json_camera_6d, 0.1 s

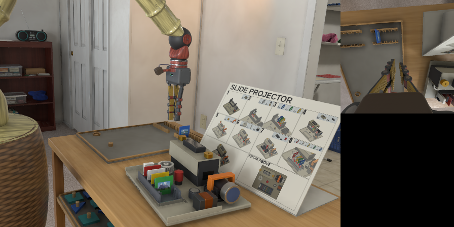R 20 6 1232, -6 97 23, 52 22 -82, 12. Base. Camera 435, 5 -97 -24
{"arm": {"position": [0.020, 0.006, 1.232], "rotation": [0.852, -0.073, 0.518, 0.520, 0.223, -0.825], "gripper": 0.012}, "base": [0.000, 0.000, 0.000]}

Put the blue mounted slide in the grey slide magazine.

{"arm": {"position": [0.041, -0.001, 1.293], "rotation": [0.844, -0.085, 0.529, 0.533, 0.230, -0.814], "gripper": 0.012}, "base": [0.000, 0.000, 0.000]}
